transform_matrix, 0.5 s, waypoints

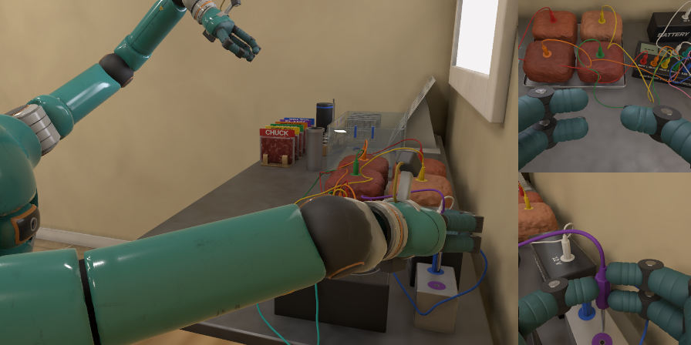R 786 -272 142, 79 57 -22, 60 -80 7, 4, tips 0 -12 130, 12 9 131, -12 9 131. L 596 293 349, 66 -35 -66, -48 -88 0, 22, tips 0 20 130, 12 -20 131, -12 -19 130. Base. Camera 502 -750 346, 10 96 -26, 99 -11 -1
right matrix: 0.131 0.596 0.792 0.786 0.187 -0.799 0.571 -0.272 0.974 0.073 -0.216 0.142; gripper: 0.004; thumb: 0.000 -0.012 0.130; index: 0.012 0.009 0.131; middle: -0.012 0.009 0.131
left matrix: 0.581 -0.476 0.660 0.596 -0.318 -0.879 -0.354 0.293 0.749 -0.004 -0.663 0.349; gripper: 0.022; thumb: 0.000 0.020 0.130; index: 0.012 -0.020 0.131; middle: -0.012 -0.019 0.130
base: 0.000 0.000 0.000

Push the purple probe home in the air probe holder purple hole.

right matrix: 0.122 0.596 0.794 0.786 0.179 -0.800 0.573 -0.272 0.976 0.073 -0.204 0.125; gripper: 0.000; thumb: 0.000 0.004 0.119; index: 0.012 -0.004 0.123; middle: -0.012 -0.005 0.123
left matrix: 0.582 -0.476 0.660 0.596 -0.318 -0.879 -0.354 0.293 0.749 -0.004 -0.663 0.348; index: 0.012 -0.020 0.130
